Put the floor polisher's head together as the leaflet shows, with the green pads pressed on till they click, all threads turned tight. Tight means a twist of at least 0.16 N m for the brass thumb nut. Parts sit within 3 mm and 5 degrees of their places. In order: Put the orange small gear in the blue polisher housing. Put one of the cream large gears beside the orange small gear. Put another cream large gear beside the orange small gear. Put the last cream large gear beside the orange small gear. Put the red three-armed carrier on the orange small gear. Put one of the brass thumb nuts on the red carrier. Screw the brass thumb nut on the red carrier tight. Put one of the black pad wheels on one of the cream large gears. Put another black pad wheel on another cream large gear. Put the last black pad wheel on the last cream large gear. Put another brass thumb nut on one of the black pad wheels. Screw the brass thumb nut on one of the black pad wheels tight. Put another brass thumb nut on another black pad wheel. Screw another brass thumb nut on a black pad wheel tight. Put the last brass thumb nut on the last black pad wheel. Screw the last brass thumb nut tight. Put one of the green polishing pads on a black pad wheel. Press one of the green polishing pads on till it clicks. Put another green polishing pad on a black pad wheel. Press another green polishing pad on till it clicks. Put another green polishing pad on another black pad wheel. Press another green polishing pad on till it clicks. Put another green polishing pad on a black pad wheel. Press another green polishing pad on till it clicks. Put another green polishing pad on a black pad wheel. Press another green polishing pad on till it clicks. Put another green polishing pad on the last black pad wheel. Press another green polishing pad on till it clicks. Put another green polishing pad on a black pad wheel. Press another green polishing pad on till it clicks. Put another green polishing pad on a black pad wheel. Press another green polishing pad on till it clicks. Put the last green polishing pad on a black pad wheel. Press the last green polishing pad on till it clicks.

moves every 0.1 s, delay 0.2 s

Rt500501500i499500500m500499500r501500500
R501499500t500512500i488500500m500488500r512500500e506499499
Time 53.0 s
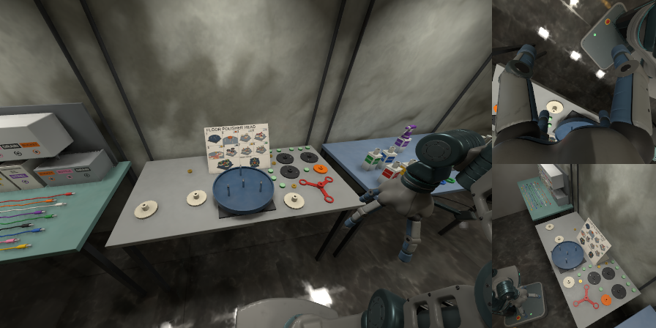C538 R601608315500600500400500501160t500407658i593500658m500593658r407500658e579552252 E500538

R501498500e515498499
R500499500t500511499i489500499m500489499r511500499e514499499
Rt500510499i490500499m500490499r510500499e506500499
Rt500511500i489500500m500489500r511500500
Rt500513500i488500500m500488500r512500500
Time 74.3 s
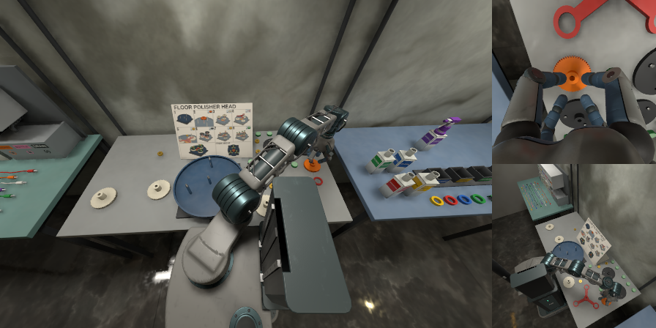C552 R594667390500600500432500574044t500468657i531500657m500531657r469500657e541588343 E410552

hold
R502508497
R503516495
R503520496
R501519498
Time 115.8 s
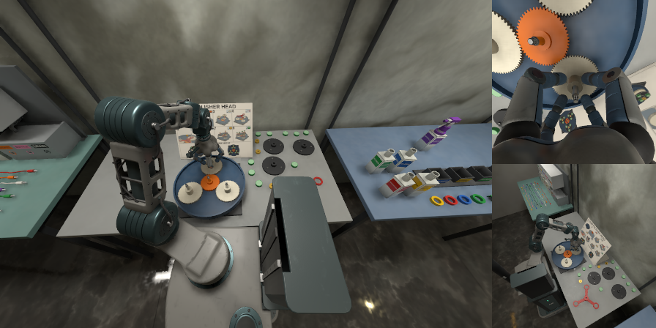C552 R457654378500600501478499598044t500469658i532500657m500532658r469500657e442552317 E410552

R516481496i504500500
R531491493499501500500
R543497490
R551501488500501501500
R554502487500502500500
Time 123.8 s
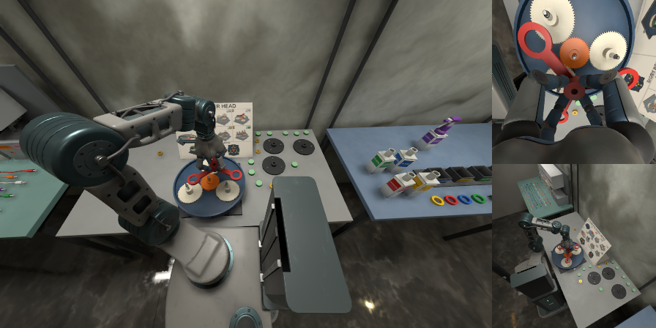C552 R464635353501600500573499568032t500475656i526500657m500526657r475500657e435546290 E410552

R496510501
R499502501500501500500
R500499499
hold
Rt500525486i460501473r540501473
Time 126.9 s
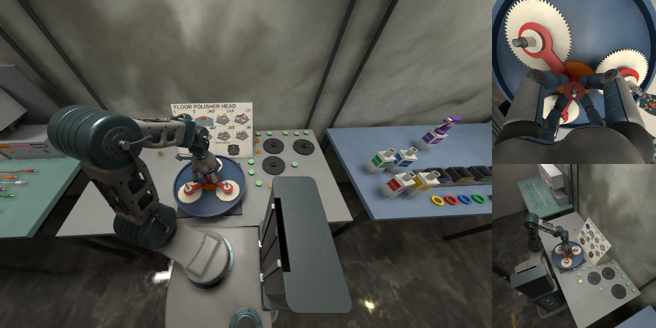C552 R458658353500600501576499565037t500472657i528500657m500528657r472500657e438547300 E410552

Rt500491500
Rt500494500i505500500m500505500
R500498500t500498501
R500490500t500500501
R499481500t500504500i496500500m500495500r504500500
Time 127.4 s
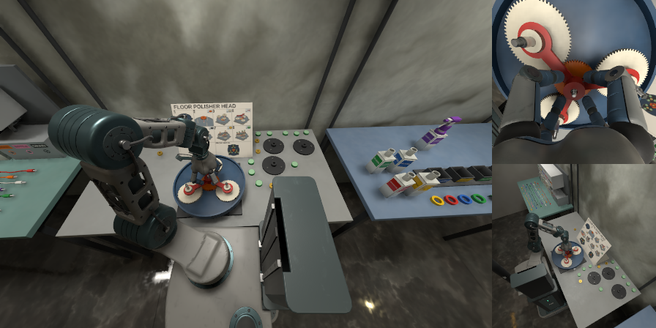C552 R458658353500600500576500565054t500463657i536500657m500536657r464500657e438547300 E410552

R496477502t500505500
R492478506500499500500
R481485514499497500500t500503499i496500499m500495499r504500499
R469493521499496500500t500510497i486500495m500485495r514500495
R460498527500495500500t500503499i496500499m500495498r504500499
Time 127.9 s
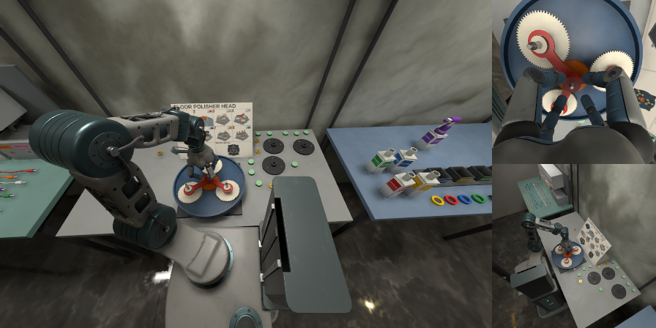C552 R454648356500600500575500567044t500468657i532500657m500531657r468500657e436547296 E410552

R456500530500495500500t500507498i490500497m500490496r510500497
R454501530500495500500t500495502i507500503m500508503r493500503
R453501531501494501500
R453502531501494501500
R454503532500494501500
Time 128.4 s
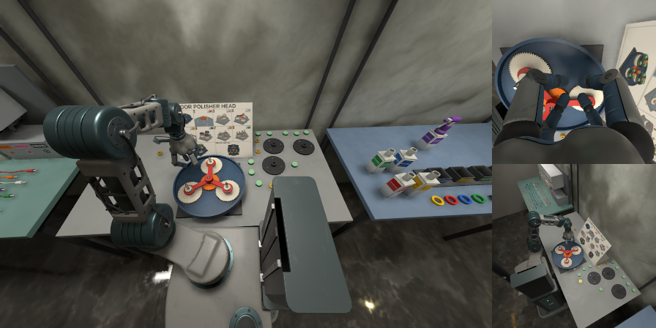C552 R431648371501600500568500573037t500471657i528500656m500527656r472500656e432550307 E410552

R455503532500495501500
R455503532501495501500
R455504531501494500500
R455506532501494500500
R455507532501494501500
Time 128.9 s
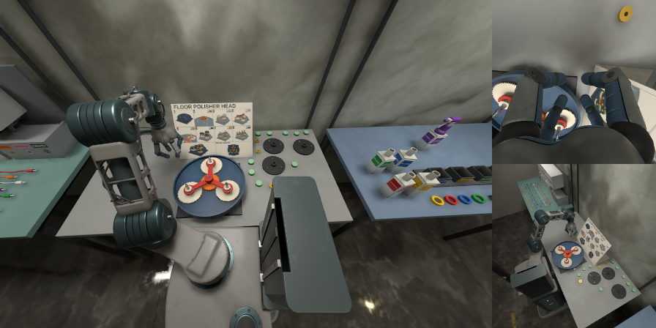C552 R407649388501600499560500580043t500469657i531500657m500531657r468500657e423558324 E410552

R456509532501495501500
R458515531501495501500
R460522531501494501500
R465527527501495501500
R472529522501495501500
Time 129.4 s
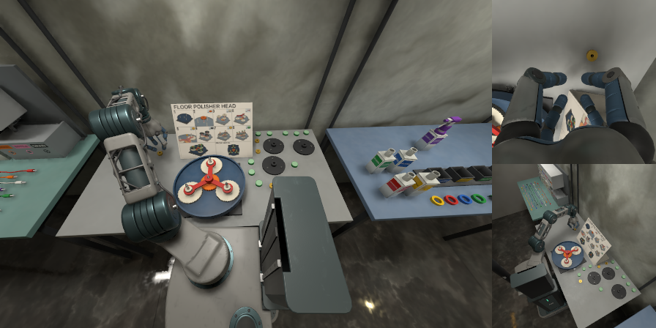C552 R383656405501600500552500586043t500469657i531500657m500531658r468500657e413575342 E410552

R482527515501496501500
R492521508
R498512504501499501500
hold
hold
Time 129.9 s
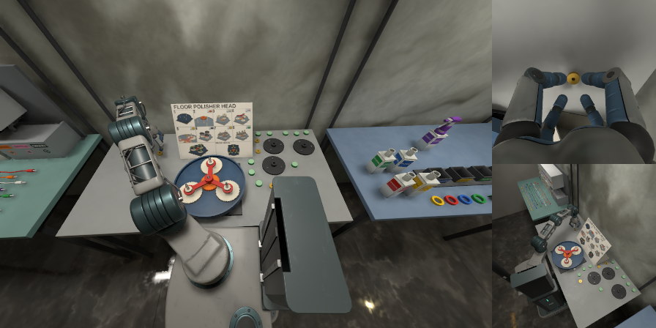C552 R374668412500600500547500588043t500469657i531500657m500531658r468500657e409589350 E410552

hold
hold
R501509498
R501518497
R501522498
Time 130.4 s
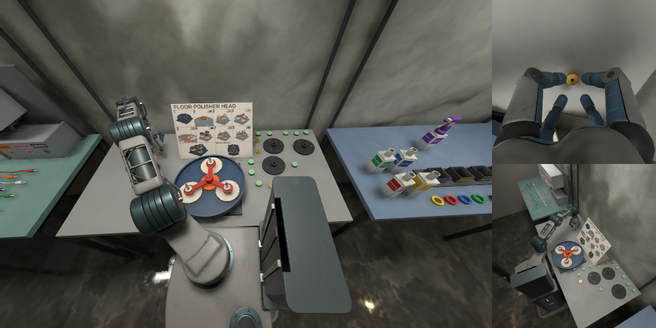C552 R375669412500600500547500588043t500469657i531500657m500531658r468500657e409589350 E410552

R500520499
R500515500
R500509500
R500504500
hold
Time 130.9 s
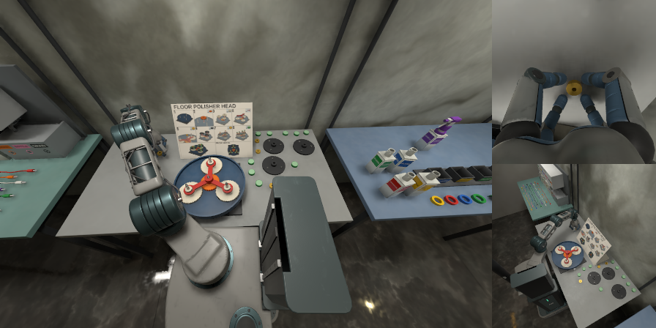C552 R375678411500600500547500588043t500469657i531500657m500531658r468500657e408592350 E410552

hold
Rt500505500i495500500m500495500r505500500
hold
Rt500505500i495500500m500495500r505500500
Rt500505500i495500500m500495500r505500500
Rt500505500i495500500m500495500r505500500
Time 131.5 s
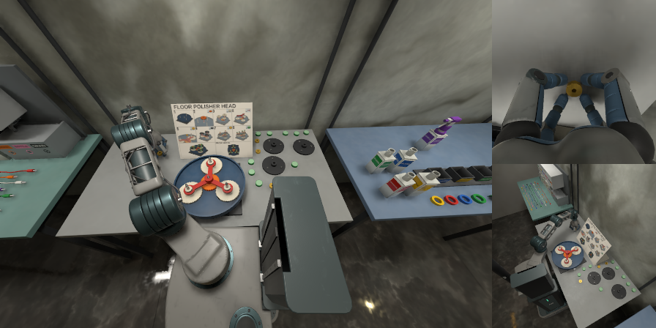C552 R375679411500600500547500588035t500473657i528500657m500527658r472500657e408592350 E410552

Rt500505500i495500500m500495500r505500500
Rt500501500i498500500m500495500r505500500
Ri500500499m500500499r502500500
Rt500510495i485500493m500486493r513500493
Rt500519490i472500485m500473485r526500485
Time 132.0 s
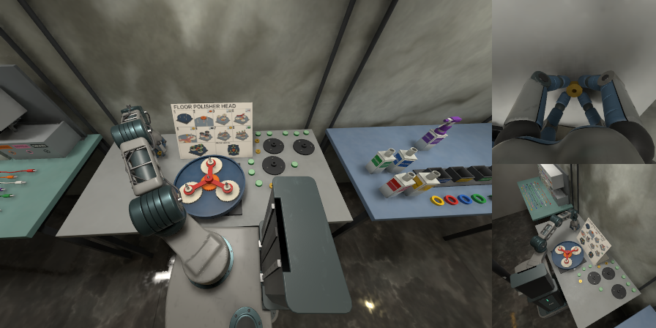C552 R375679411500600501547499588027t500477658i524500658m500523658r478500658e408592350 E410552

Rt500519490i471500484m500471484r527500484
Rt500517492i473500486m500474486r523500487
Rt500516492
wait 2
R501490499500496500500
R504480497500490500500
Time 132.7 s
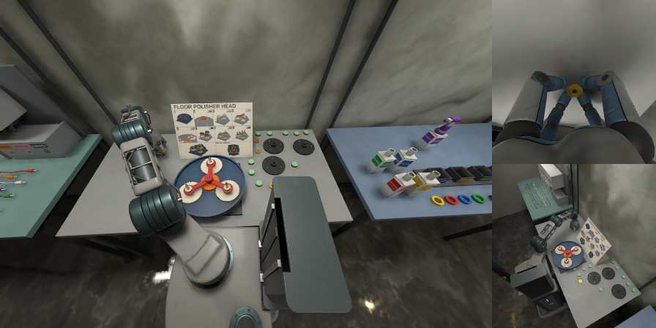C552 R375679411500600501547500588023t500479656i523500657m500522657r480500656e408592350 E410552

R513475491500481500500
R523476485499472500500t500517492i472500484m501472485r525500486
R530480480499468500500t500519490i468500481m501469481r528500483
R533484477500466500500t500522488i465500478m501466478r531500480
R534487476500466499500t500523487i464500476m501465477r532500479
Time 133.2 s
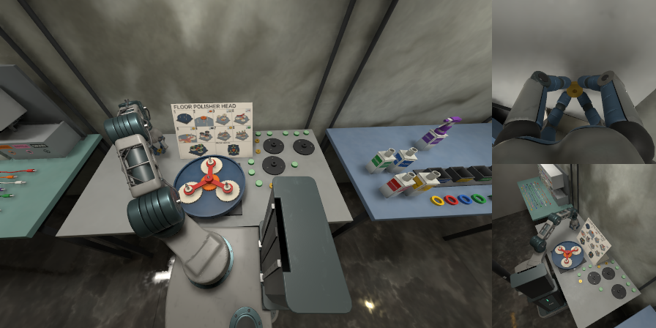C552 R382669406500600500516500599023t500479656i523500657m500522657r480500656e413577344 E410552

R534488476500466499500m501465477e514472478
R535489476499466499500m501465477e515475478
R534489476499465499500e516476479
R535489477499465499500e517478479
R535488477499466500500
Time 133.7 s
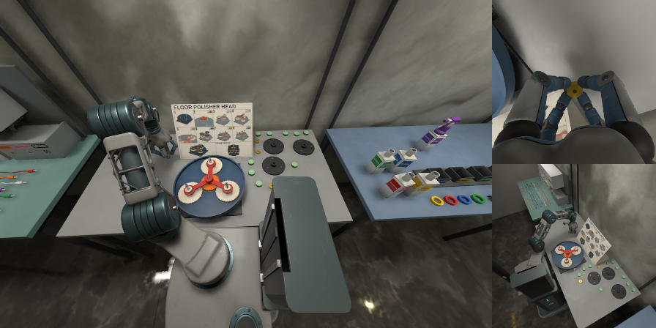C552 R400663394500600501454499589023t500480656i522500657m500521657r480500656e422562332 E410552

R535488476499466500500
R535489476500466499500t500522488m501465477
R534489477500466499500m501465476
R534489477499466499500m501465476
R535489477499466500500m501465476
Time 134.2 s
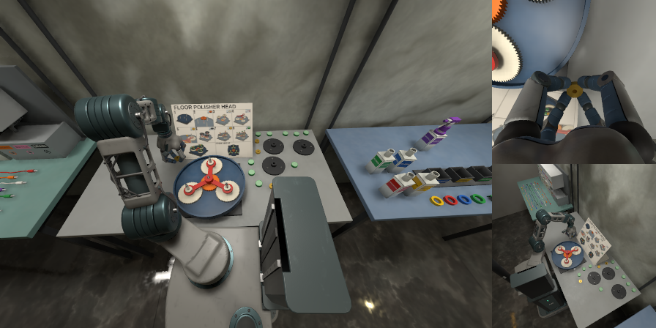C552 R418657381500600501410499544023t500479656i522500657m500521657r480500656e431552319 E410552

R535489476499466500500m501465477
R535489476500465499500m502465477
R534490477500465499500m502465477
R534491477499466500500m502465477
R535491477499466500500m502465477
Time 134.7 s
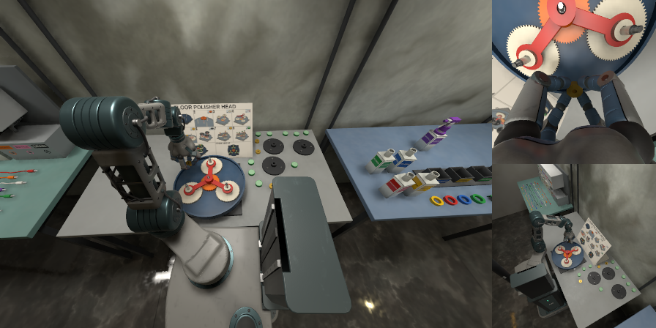C552 R437651368500600501402500482023t500479656i522500657m500521657r480500656e439547306 E410552

R535491476500466499500m502465477
R533493477500468499500m502465477
R526497482499474499500m502465477
R519501488499480500500m502465477
R510501493500489500500m502465477
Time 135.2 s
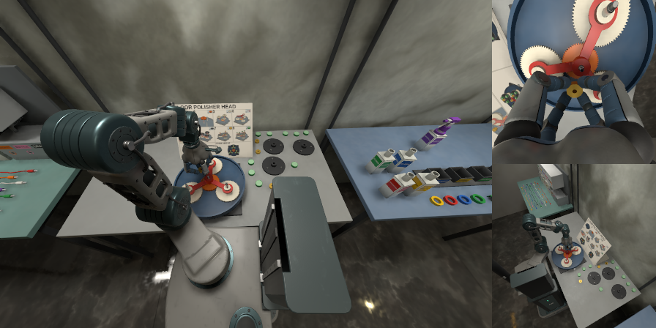C552 R454647356500600501429500430023t500479656i522500657m500521657r480500656e442546294 E410552

Rm502465477
R500500500499500499500m502465477
Rm502465477
Rm502465477
Ri464500476m502465477
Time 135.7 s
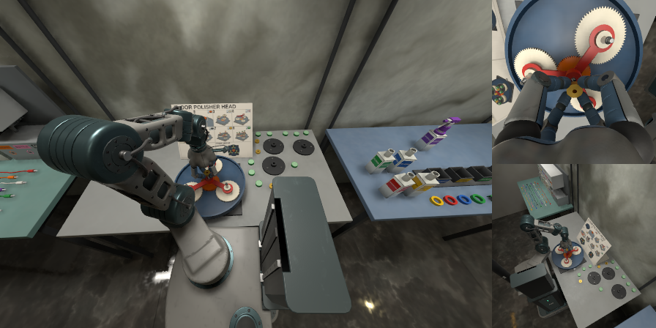C552 R458648353500600500439500421023t500479656i522500657m500521657r480500656e442546293 E410552

Rm502465477
Rm502465477
Rm502465477
Rm503465477
Rm503465477
R500504500m503465477e497499503
R500509500m503465477e496499507
R499511500501500500500m503465477e498499508
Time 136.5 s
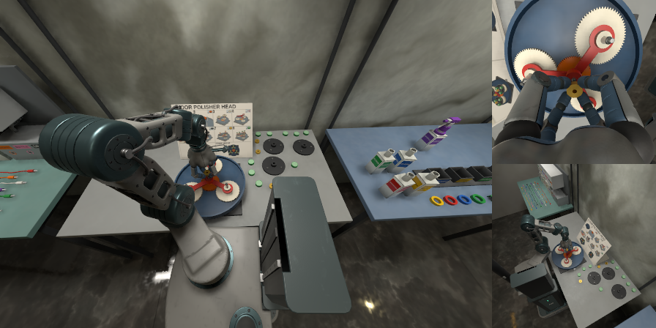C552 R458648353500600500439500421023t500479656i522500657m500521657r480500656e442546294 E410552

R500509501m503465476e499499507
R500508500m503465476e499499506
R500506500m503465476e499500505
R500503500m503465477e500501503
R501500500500500500500m503465476e500501501
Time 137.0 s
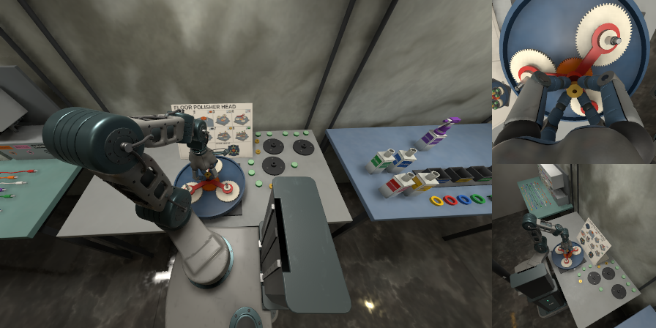C552 R458653353500600500439500421023t500479656i522500657m500521657r480500656e441546297 E410552

Rm503465477
Rt501521489m503465477
R501500500500504500500t501521489m503465477
R501500500500525500500m503465476e494500502
R501500500500547500500i464500476m503465477
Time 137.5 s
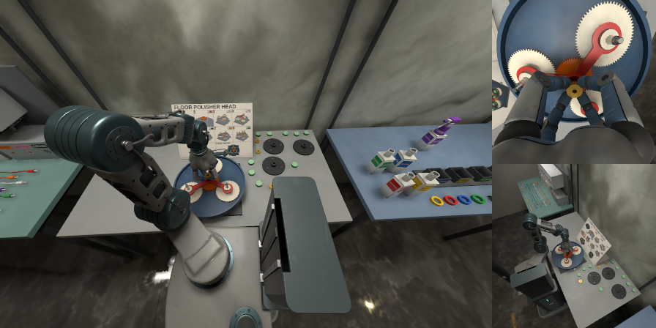C552 R458653353500600500437500422023t500479656i522500657m500521657r480500656e441546298 E410552

R501500500500559499500t501521489m503465477
R501500500500561500500m503465477
R501500500500561500500m503465477
R501500499500561499500m503465477
R501500499500561499500m503465477
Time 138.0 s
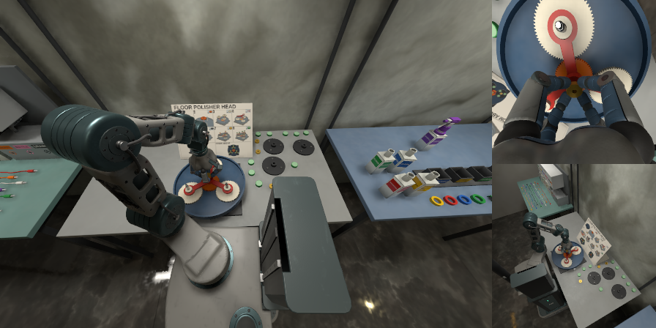C552 R458653353500600500401500511023t500479656i522500657m500521657r480500656e439546298 E410552

R500500499500561500500m503465477
R500500499500561500500m503465477r532500480
R500500499500561500500m503465477
R500500499500561500500m503465477
R500500499500561500500t501522488i464500475m503465476
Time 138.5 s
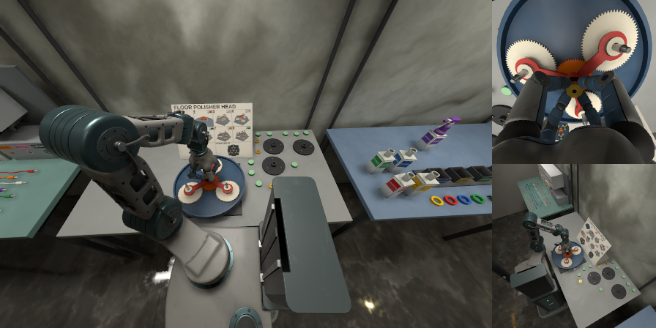C552 R458653353500600500467500594023t500479656i522500657m500521657r480500656e438546298 E410552

R500500500500561500500t501522488m503465476
R500500500500561500500t501522488m503465476
R500500500500561500500t501522489m503465477
R499500500500561500500t501522489m503465477
R499500500500561500500m503465477
